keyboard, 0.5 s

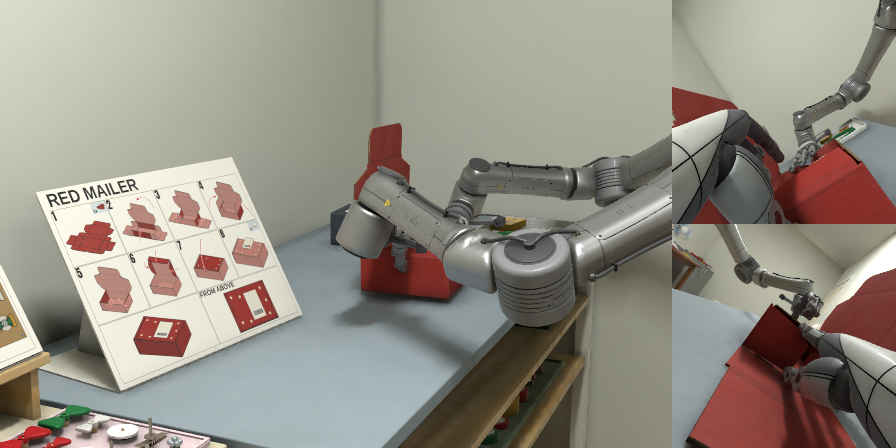R 226 513 1945, -24 84 -49, -33 -55 -77, 61, tips 26 88 116, 38 161 95, 6 170 106, -25 159 101. L 134 400 1698, 24 72 66, -23 70 -68, 49, tips 11 -5 133, 16 -93 135, 7 -47 81, -11 -43 71. Camera 1259, 0 21 98, 100 0 0

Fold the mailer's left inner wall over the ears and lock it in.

R> x1 index -1 -1 0 ring 0 2 -1 L> a1 f6 s1 k1 x7 thumb 1 0 0 index 0 10 -9
